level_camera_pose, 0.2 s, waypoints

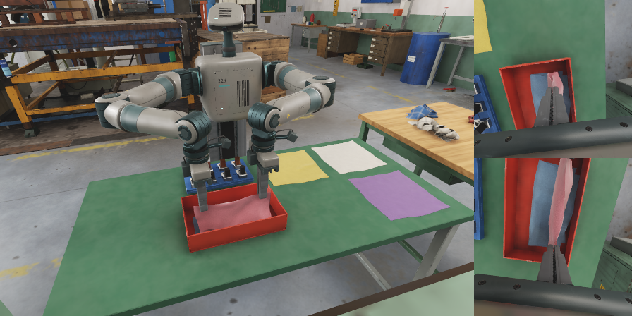R -116 527 611, 0 100 0, 27 0 -96, 2. L 66 525 662, 0 100 0, 28 0 -96, 2. Base. Camera 653, -1 51 86, 100 3 0
R471632403500600500527500404002 L516631416500600500528500404002 B500500500

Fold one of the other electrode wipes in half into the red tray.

R469639409499600500527500404001 L515638423500600500528500404002
